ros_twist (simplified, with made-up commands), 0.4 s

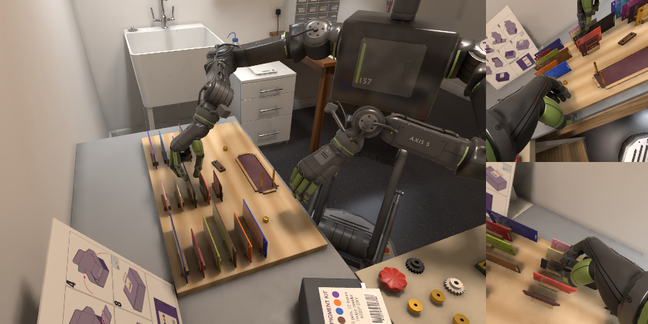R 528 -379 91, 22 21 -95, 76 -66 3, 13, tips 15 32 125, 24 61 126, 7 61 126, -10 40 66, -22 39 60. L 430 -89 88, -9 -11 -99, -80 61 0, 35, tips 15 -22 125, 21 -71 125, 4 -72 126, -12 -73 122, -27 -75 109. Base. Camera 1046 66 618, -71 -39 -59, -48 88 0

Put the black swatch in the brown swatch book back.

right_twist: {linear: {x: 0.002, y: -0.002, z: -0.033}, angular: {x: 0.00, y: -0.02, z: 0.00}}
right_gripper: {position: 0.014}
right_thumb: {thumb_x: 0.000, thumb_y: 0.000, thumb_z: 0.000}
right_index: {index_x: 0.000, index_y: 0.000, index_z: 0.000}
right_middle: {middle_x: 0.000, middle_y: 0.000, middle_z: 0.000}
right_ring: {ring_x: 0.000, ring_y: 0.000, ring_z: 0.000}
right_little: {little_x: 0.000, little_y: 0.000, little_z: 0.000}
left_twist: {linear: {x: 0.000, y: 0.000, z: 0.000}, angular: {x: 0.00, y: 0.00, z: 0.00}}
left_gripper: {position: 0.035}
left_thumb: {thumb_x: 0.000, thumb_y: 0.000, thumb_z: 0.000}
left_index: {index_x: 0.000, index_y: 0.000, index_z: 0.000}
left_middle: {middle_x: 0.000, middle_y: 0.000, middle_z: 0.000}
left_ring: {ring_x: 0.000, ring_y: 0.000, ring_z: 0.000}
left_little: {little_x: 0.000, little_y: 0.000, little_z: 0.000}
cmd_vel: {linear: {x: 0.000, y: 0.000}, angular: {z: 0.000}}
